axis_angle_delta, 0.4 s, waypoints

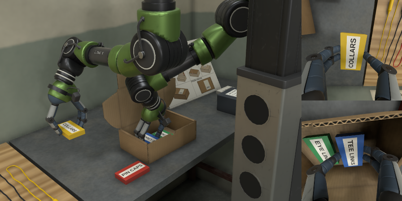R 332 113 36, 19 5 -98, -16 99 2, 50, tips 0 -34 145, 12 34 147, -12 34 146. L 392 370 138, -5 -1 -100, -14 99 0, 50, tips 0 34 146, 12 -33 147, -12 -33 147. Base. Camera -508 606 575, 80 -48 -38, -53 -85 -5

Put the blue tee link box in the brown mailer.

right position: 0.0 -0.1 -1.3; rotation: 0.26 0.96 0.01 0.2; gripper: 3.6; thumb: 0.0 0.8 -0.1; index: 0.0 -0.7 -0.1; middle: 0.0 -0.7 -0.1
left position: 0.0 0.0 0.0; gripper: 3.6; thumb: 0.0 -0.8 -0.2; index: 0.0 0.7 -0.1; middle: 0.0 0.7 -0.1
